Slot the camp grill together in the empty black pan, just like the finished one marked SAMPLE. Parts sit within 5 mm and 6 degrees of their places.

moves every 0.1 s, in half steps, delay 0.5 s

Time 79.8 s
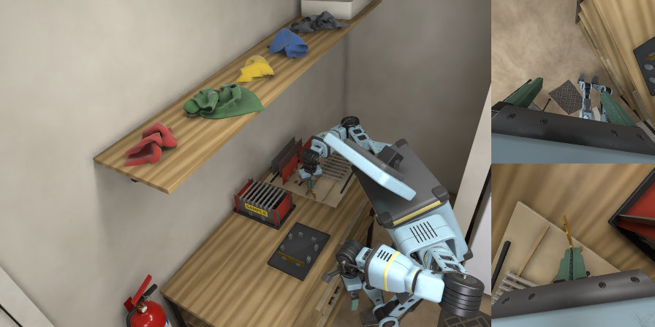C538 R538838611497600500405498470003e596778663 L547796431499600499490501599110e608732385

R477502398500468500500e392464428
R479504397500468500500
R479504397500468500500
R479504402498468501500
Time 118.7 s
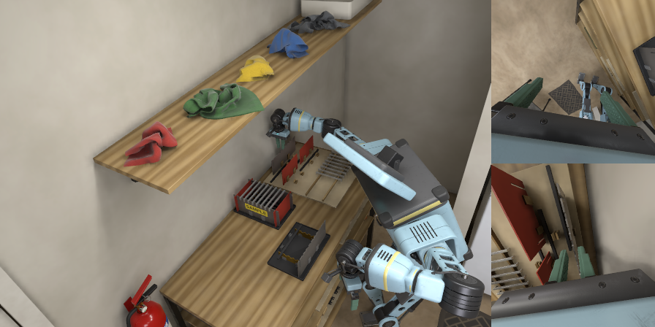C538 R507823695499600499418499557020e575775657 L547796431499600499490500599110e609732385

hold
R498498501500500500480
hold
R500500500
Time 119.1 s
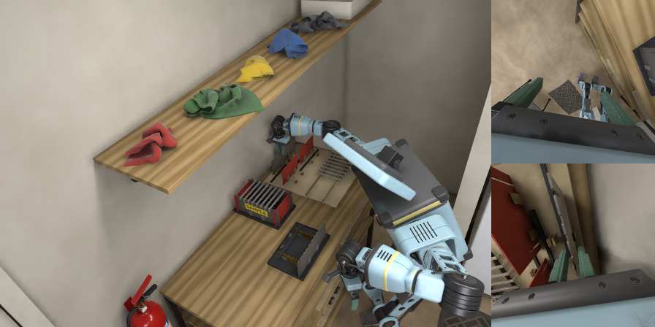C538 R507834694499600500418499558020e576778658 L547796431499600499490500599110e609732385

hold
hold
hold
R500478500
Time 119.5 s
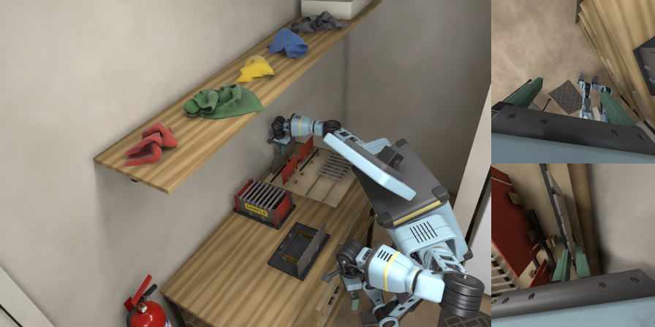C538 R507834694499600500418499558004e576778658 L547796431499600499490500599110e609732385

R500454500
R500434500
R498426497
R497422483
R495428464
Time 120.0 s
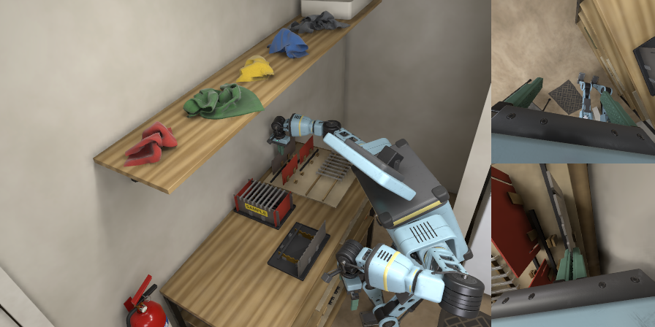C538 R507833694499600500418499558003e576778658 L546796431499600499490501599110e609732385

R495440434
R494448409
R494452400
R494454396
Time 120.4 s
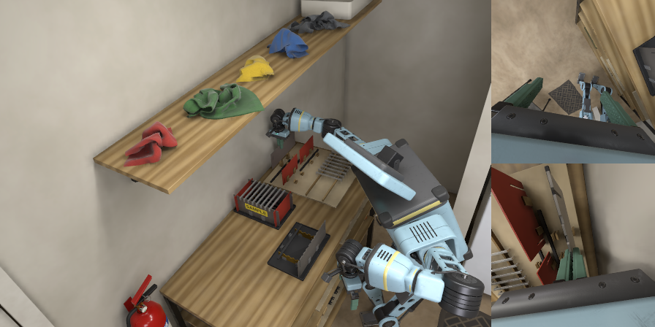C538 R507820694499600500419499558003e575776658 L547795431499600499490501599110e609732385

R493458394
R492464392
R491478390e485492494
R492490388
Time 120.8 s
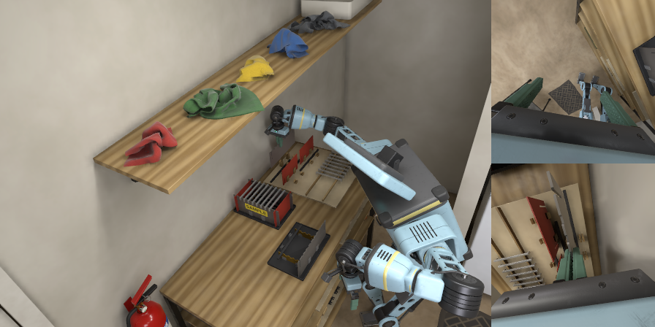C538 R506808678499600500419499558003e579773659 L547796431499600499490501599110e609732385

R493496387
R493500387
R491500386
R491500386
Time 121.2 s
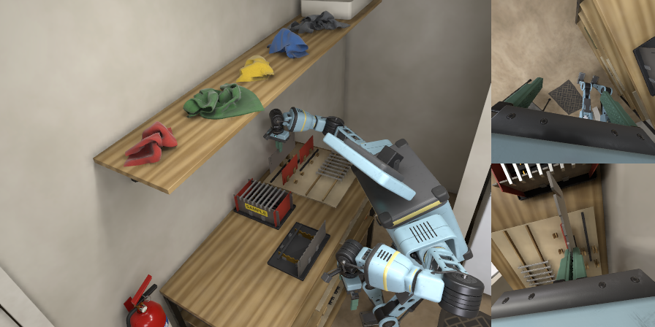C538 R504800652499600500419499558003e577772658 L546796431499600499490501599110e609732385

R493500387e452494472
R493500387e450492469
R492498388
R492500388
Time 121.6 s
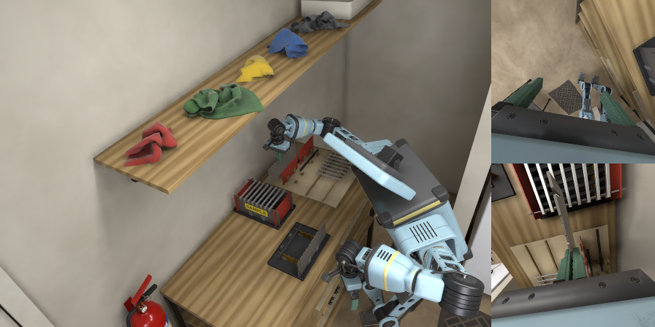C538 R502800628499600500419499558003e570772655 L547796431499600499490501599110e608732385

R492500388e442486450
R493502389e444480446
R494498391e443484440
R494502391e445490435
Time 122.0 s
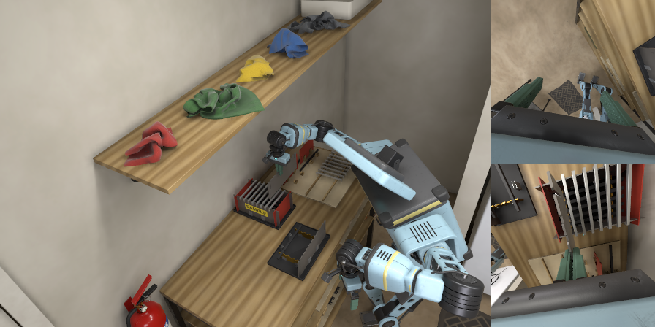C538 R501801606499600500419499558003e562771650 L547796431499600499490501599110e608732385

R494512396e448500433
R493526398e453506433
R495550406e459516436
R494556409e465522437
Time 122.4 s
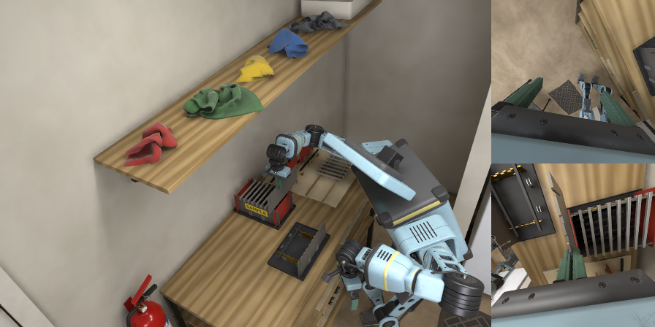C538 R499802581499600500419499558003e549769640 L546796431499600499490501599110e609732385

R495562413e469524437
R496560420e474526437
R497544437e480520445
R499532457e488514463
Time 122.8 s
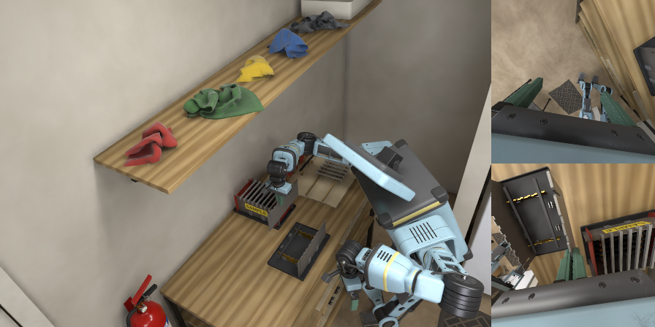C538 R497807558499600500419499558003e538769625 L547796431499600499490501599110e608732385

R500514479e495506482
R502500495499500498500e497500495
Re499496498
hold
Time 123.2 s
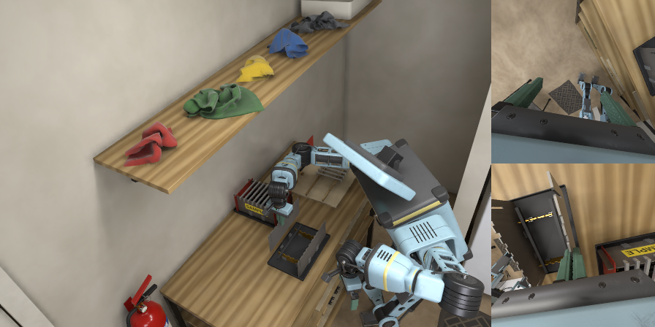C538 R496821540499600500418499558003e530775611 L546795431499600499490501599110e609732385

hold
R500508500503498498500
R500516500
R502520499
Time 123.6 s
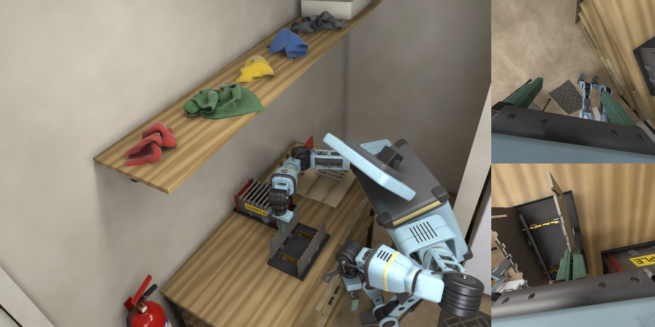C538 R495824536500600499418500558003e529777606 L547796431499600499490501599110e609732385

R502520499
R502524499
R500526500
R500526500
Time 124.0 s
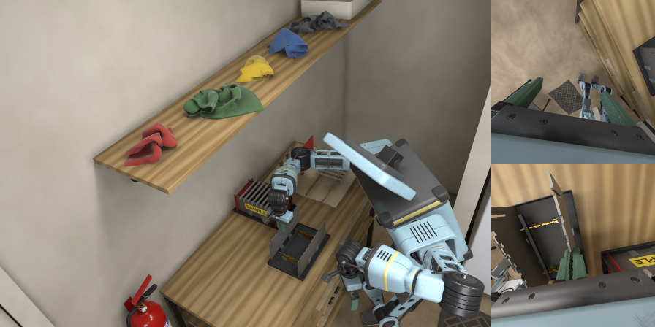C538 R495826535500600500418500557003e529778605 L546796431499600499490500599110e609732385

R500522500
R501512502
hold
hold
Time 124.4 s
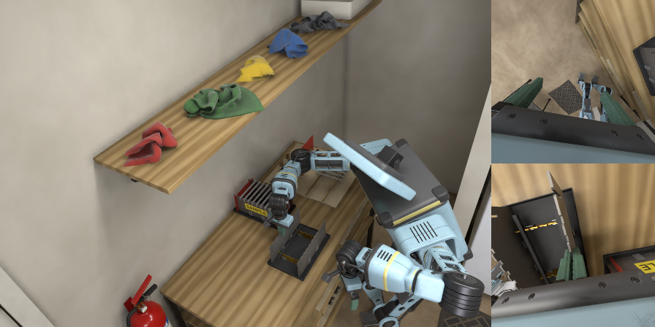C538 R495833535500600500418500557003e529781605 L547796431499600499490500599110e609732385

hold
R500496500
hold
hold
hold
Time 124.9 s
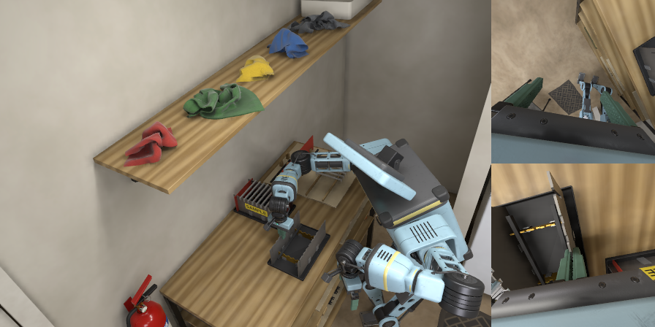C538 R495836535500600500418500557003e529783605 L547796431499600499490500599110e609732385

R500500500500500500511
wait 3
R500492500
R501472502
R501450502
R500434504
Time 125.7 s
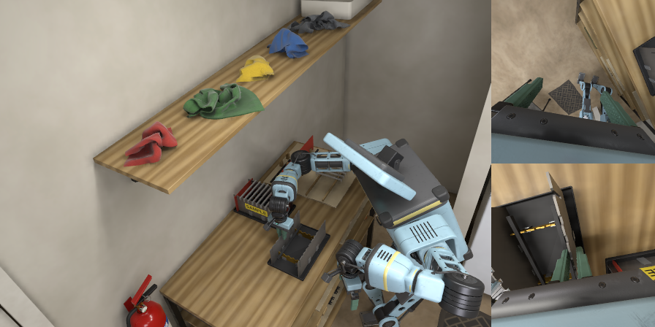C538 R495836535500600500418500557014e529783605 L547796431499600499490500599110e609732385

R501438518500500500509
R501460546
R503484574
R503496595
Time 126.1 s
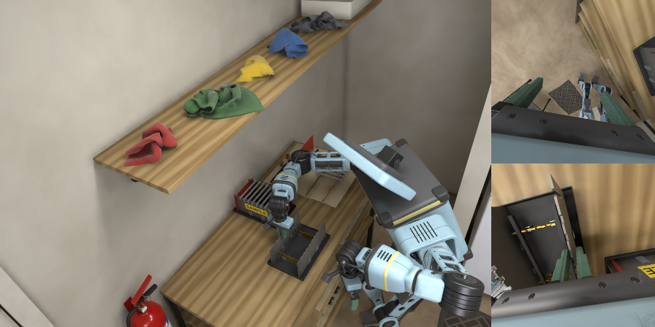C538 R495833535500600500418500557014e529781605 L547796431499600499490500599110e608732385

R503500604
R504502605
R504502605
R504500608
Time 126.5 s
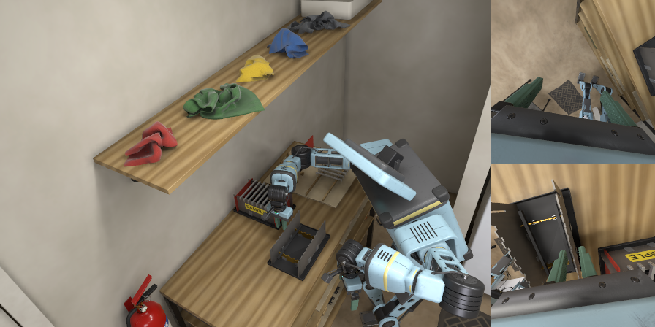C538 R495821540500600500418500557023e530776609 L547796431499600500490500599110e609732385

R503500606e555492565
R503500606
R503500606
R504502608
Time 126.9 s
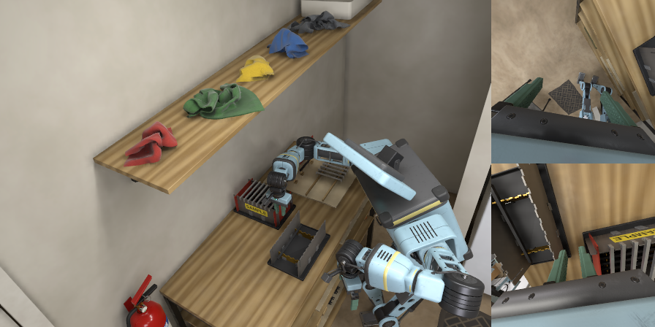C538 R496821562500600500418500557023e539777627 L547796431499600500490500599110e609732385

R504502608501500502500
R504500605
R504500605
R503500606
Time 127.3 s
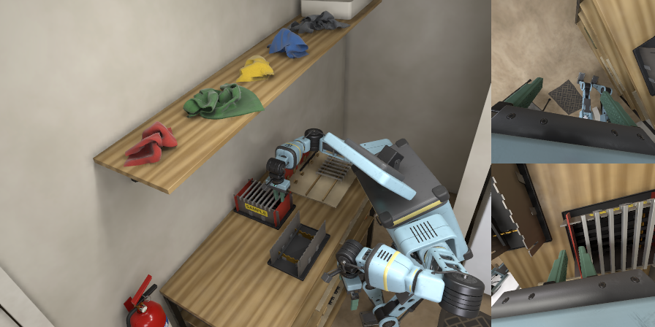C538 R497821589500600499418500557023e554776644 L547796431499600500490500599110e609732385

R503502606
R503502606
R503500606
R503500606
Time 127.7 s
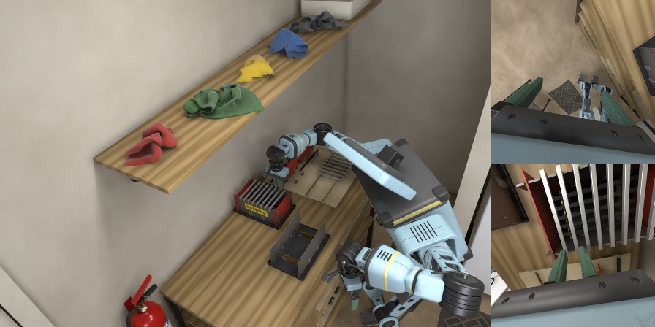C538 R498821610499600500418499557023e564776651 L547796431499600499490500599110e609732385

R502504602
R502512593
R502528581
R502558568
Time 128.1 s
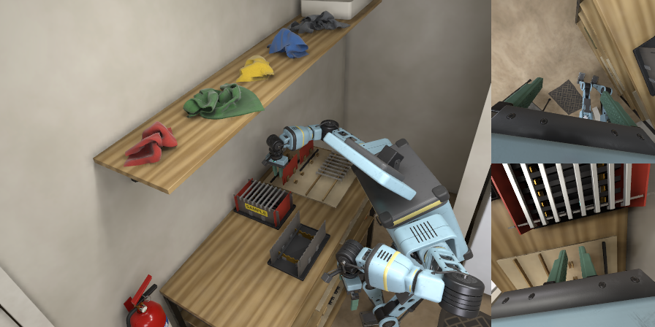C538 R499821633499600499418499557023e573776656 L547796431499600499490500599110e609732385

R502580556e503508501
R502588552
R502578547
R502560536
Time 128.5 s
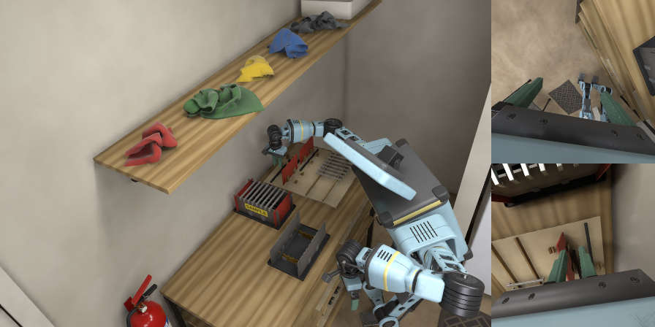C538 R500823658499600499418499557023e578776658 L547796431499600499490500599110e609732385

R501538522
R501518511
hold
hold
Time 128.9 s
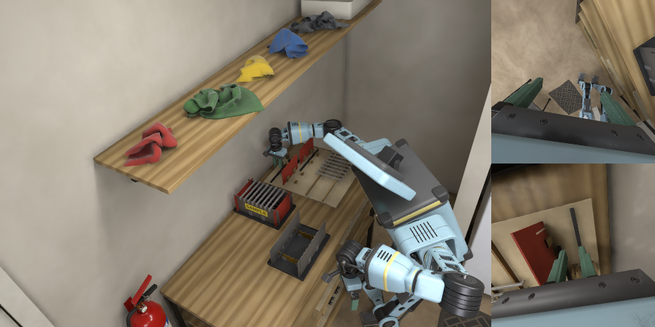C538 R500841671499600500418499557023e576779658 L547796431499600499490500599110e609732385

hold
hold
R498512497
R498526497
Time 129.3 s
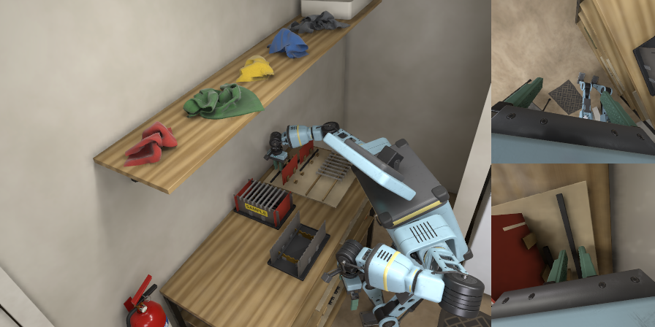C538 R500848675499600500418499557023e575781657 L547796431499600499490500599110e609732385

R498530497
R500524500
R500514500
hold
R500500500
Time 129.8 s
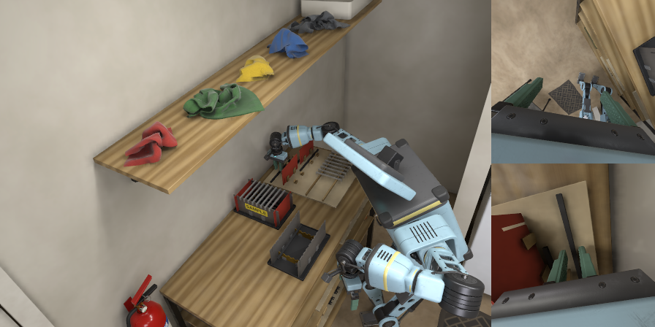C538 R500850675498600500418499557023e575782657 L547796431499600499490500599110e609732385

R500500500500500500477
hold
hold
hold
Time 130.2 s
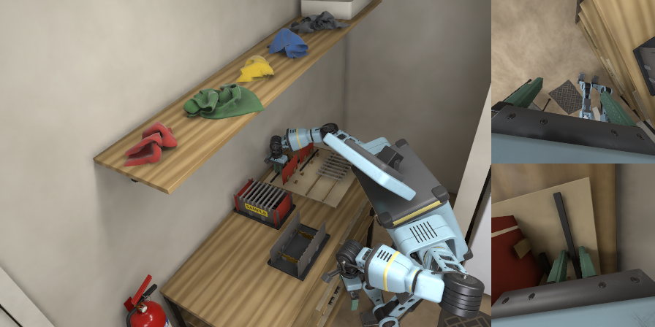C538 R500854675499600500418499557023e574783657 L547796431499600499490500599110e609732385

hold
hold
R500474500
R500446496
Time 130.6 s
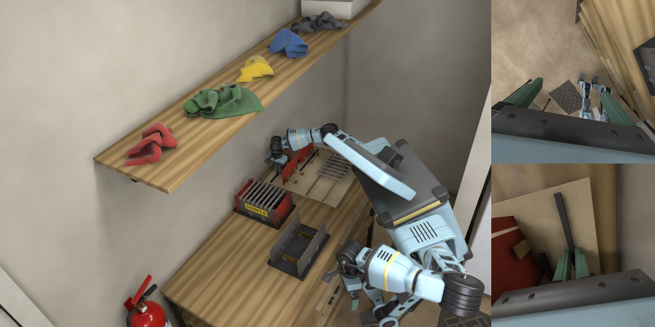C538 R500854675499600500418499557010e574783657 L547796431499600499490500599110e609732385

R502422478
R504408459
R504402447
R505406440
R507424432
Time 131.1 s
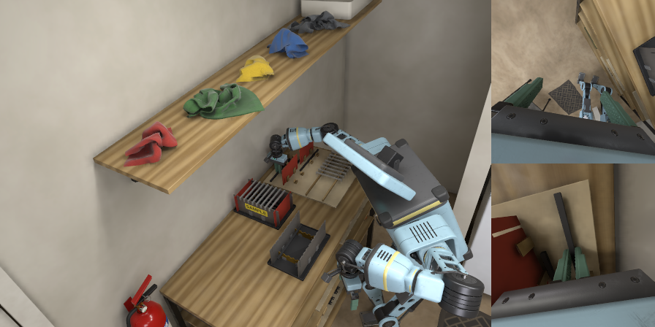C538 R500850675499600500418499557009e574782657 L546796431499600499490501599110e609732385

R509442422
R510468407
R510490396e492494498
R511500390e488494495
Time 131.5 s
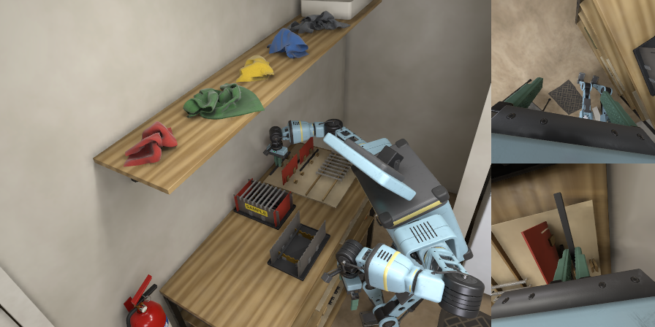C538 R501828664498600500418499557009e579777659 L547796431499600499490500599110e609732385

R512500387
R512502387
R512502387
R510500388
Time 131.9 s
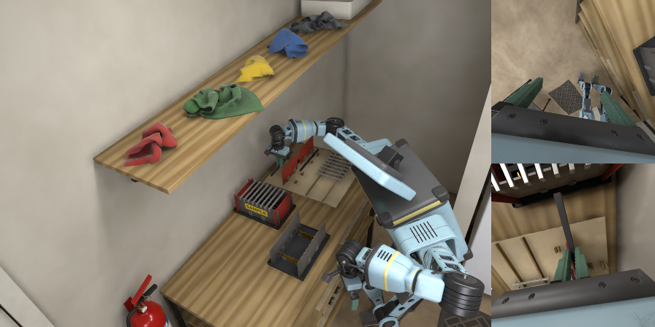C538 R503820647498600500418499557009e580776659 L547796431499600499490501599110e609732385

R511500390
R513500389e450498473
R513502389497502499500e443496464
R511500390e440500458
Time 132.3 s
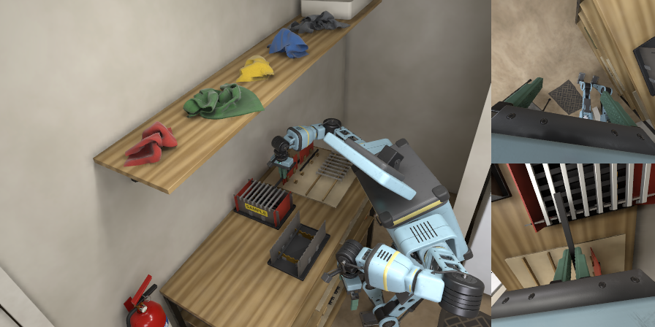C538 R506820619499600500418499557009e573775657 L547796431499600499490501599110e608731385

R511500390e438500452
R511500390e433500442
R510500391e434500436
R511502390e436502431
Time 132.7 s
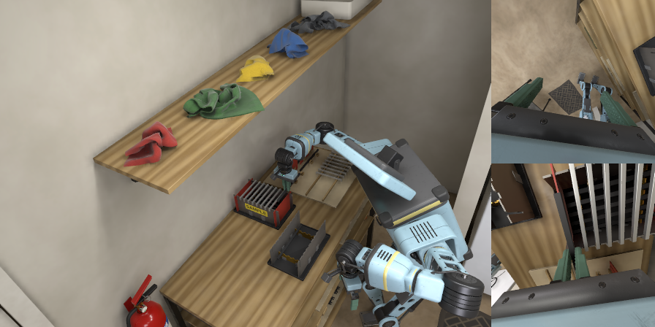C538 R508821597499600500418499558009e565776652 L547796431499600499490501599110e608732385

R511498390e440500422
R512506392e444504417
R511512393e449504414
R510538405e458518422
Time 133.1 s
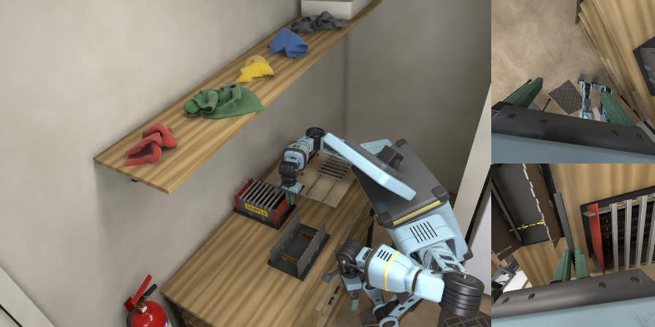C538 R510821573499600499419500558009e551776642 L547796431499600499490501599110e609732385

R508560417e469530428
R509574426e477538435
R507574432
R506562446
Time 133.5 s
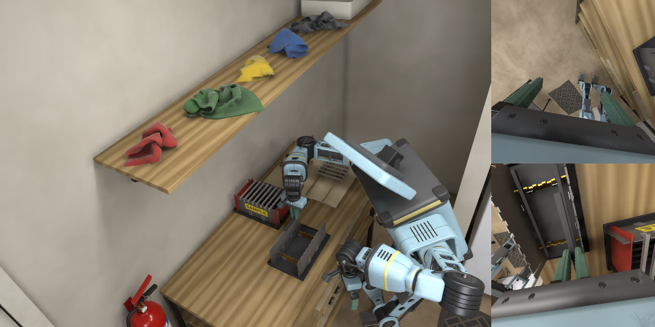C538 R513822549500600499419500558009e538776625 L547795431499600499490501599110e609731385

R504542463
R504520482
hold
R500498500
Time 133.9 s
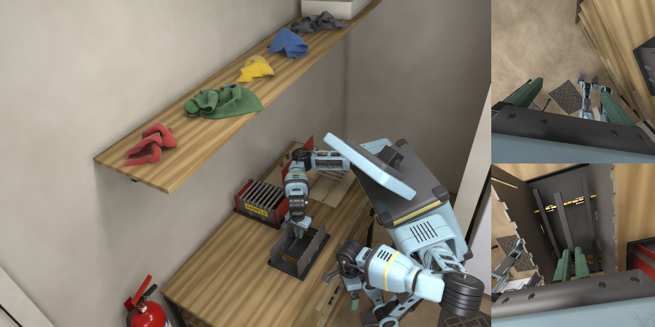C538 R515836530500600499419500558009e530782609 L547795431499600499490501599110e609732385

hold
R500500500
R498510501
R499520503500498500500
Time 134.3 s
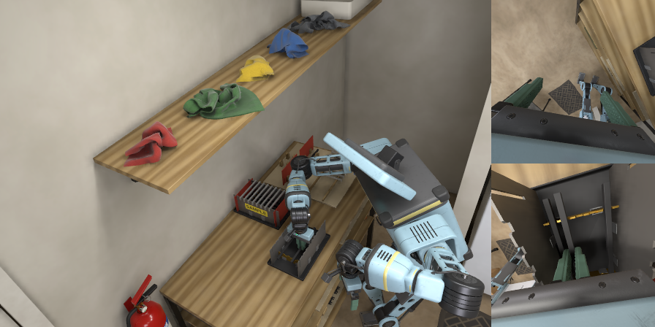C538 R516844523499600499419500558009e528788600 L547796431499600499490501599110e608732385

R498522501
R500518500
R500512500
hold
R500500500
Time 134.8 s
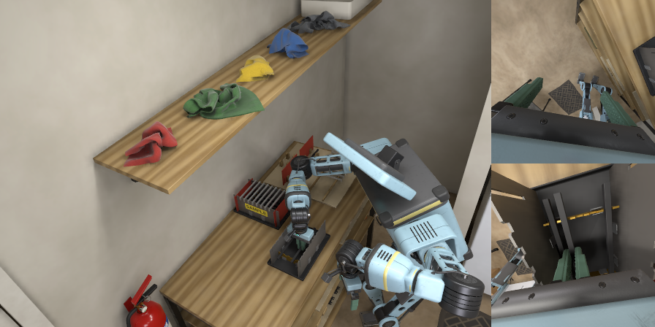C538 R515845523499600499419500558009e529789600 L547796431499600499490500599110e609732385

hold
R500500500500500500510
R500500500500500500506
R500496500
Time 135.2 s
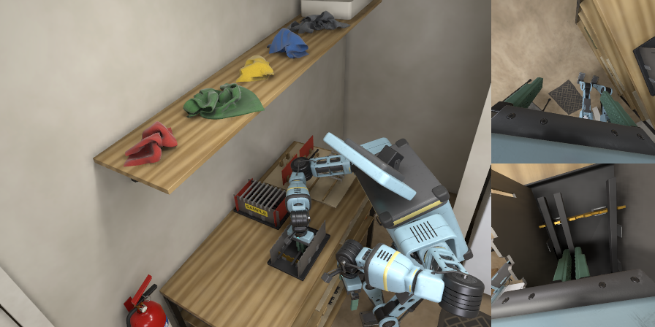C538 R515849523499600499418500557009e529790600 L547796431499600499490500599110e609732385

R500476500
R500452504500500500505
R499436523
R500432544
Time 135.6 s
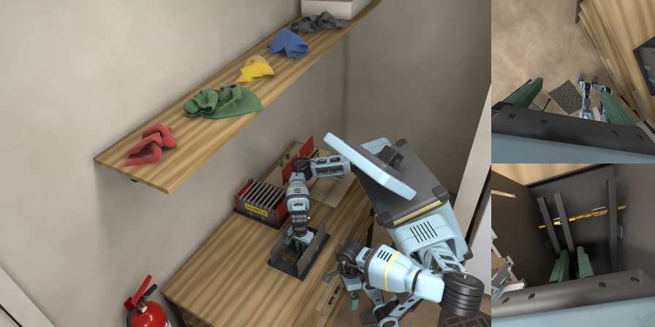C538 R515849523499600499418500557019e529790600 L547796431499600499490500599110e608732385

R501432566
R502436584
R500446594
R501458598e542472587
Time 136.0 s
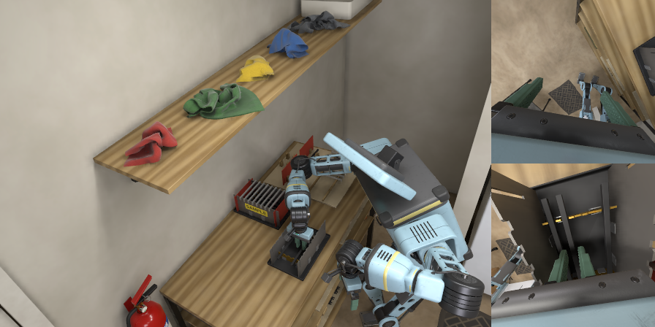C538 R515841524499600499418500557020e528788601 L547796431499600499490500599110e609732385

R501476603
R501490607
R500496610
R502498609
